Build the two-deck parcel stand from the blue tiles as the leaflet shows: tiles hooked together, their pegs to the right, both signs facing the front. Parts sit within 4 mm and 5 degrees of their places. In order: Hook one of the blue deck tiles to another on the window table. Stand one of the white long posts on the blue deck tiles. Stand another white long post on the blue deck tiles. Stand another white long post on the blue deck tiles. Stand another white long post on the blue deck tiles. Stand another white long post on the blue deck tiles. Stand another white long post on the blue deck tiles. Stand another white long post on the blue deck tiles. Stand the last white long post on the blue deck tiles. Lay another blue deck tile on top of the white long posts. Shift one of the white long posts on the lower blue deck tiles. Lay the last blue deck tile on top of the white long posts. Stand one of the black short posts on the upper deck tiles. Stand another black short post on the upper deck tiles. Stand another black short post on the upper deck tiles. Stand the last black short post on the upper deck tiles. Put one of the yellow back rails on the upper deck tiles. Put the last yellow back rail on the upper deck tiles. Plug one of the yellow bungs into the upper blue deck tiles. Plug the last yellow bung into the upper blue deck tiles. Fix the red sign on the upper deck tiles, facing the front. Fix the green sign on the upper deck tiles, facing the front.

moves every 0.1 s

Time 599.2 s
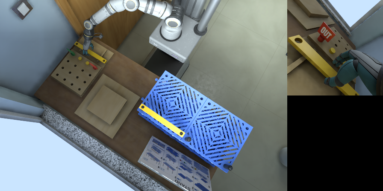C577 R403807402500600500445500416045t512510604i518568605m503568606e483722436

hold
hold
hold
R499504499t500504500i500497500m500497499
R499509499t500509500i500492500m500491499
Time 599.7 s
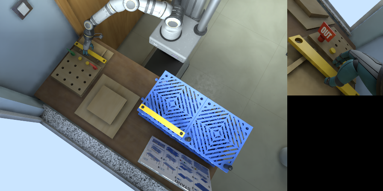C577 R403808401500600500445499416043t512512604i518567605m503567605e483722436

R499513500t500512500i500488500m500487500
R499512500t500503500i500496500m500497500
R499508500500499500500t501510498i500494498m500497499
Rt502523493i500486496m500494498
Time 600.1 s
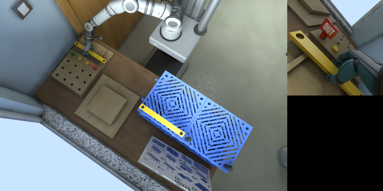C577 R403812402500600500446500416025t513521604i518558605m503559605e482726436

Rt504536485i499477492m501487496
Rt504534484i499476491m501487496
Rt504534484i499476490
R500498500t504533485i500476491
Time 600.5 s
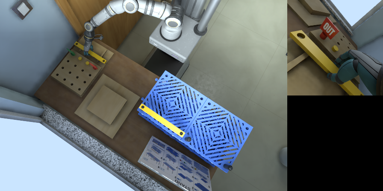C577 R403812401500600500446499416021t512523604i515557605m504558605e482726436

R500488500t504530487i501478492
R501475499t503528489i502481494m500490497
R502458497t503525491i500483495m500491497
R505447495t502521493i499486496m500492498
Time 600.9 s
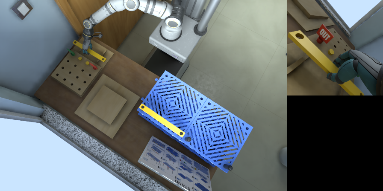C577 R403802401499600500446499416022t512523604i517557605m504558605e483721436

R511441489t502518494i500487496m500493497
R518441483t502516495i500489497m500494498
R526446475t502515496
R531452469
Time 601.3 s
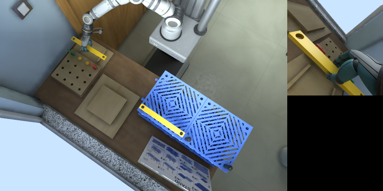C577 R408785397499600500446499416023t513522604i518557605m503558605e490706434

R535457465t502517495
R537459464
R538460463
R538461463500501499500t502519494i500488496
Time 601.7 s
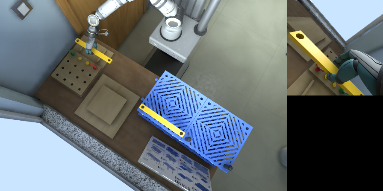C577 R423769383499600500446499416023t513522604i518557605m503558605e501692430

R538462463t502520494i500487496m500494498
R538462463t502521493
R538461463i499487496m500493498
R538461463
